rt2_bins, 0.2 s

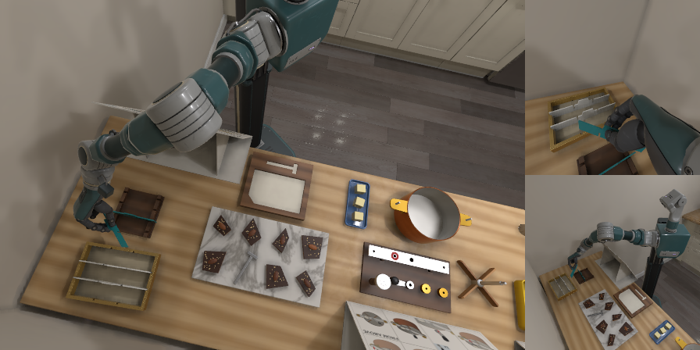R 144 -717 131, 43 -2 -90, -10 -99 -3, 0, tips 15 40 124, 23 53 125, 6 53 125, -10 42 57, -22 41 51. Base. Camera 491 -525 935, -23 28 -93, 64 76 7

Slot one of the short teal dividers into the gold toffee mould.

0 138 112 127 125 128 99 255 128 128 128 128 128 128 128 128 128 128 128 128 128 128 128 128 128 128
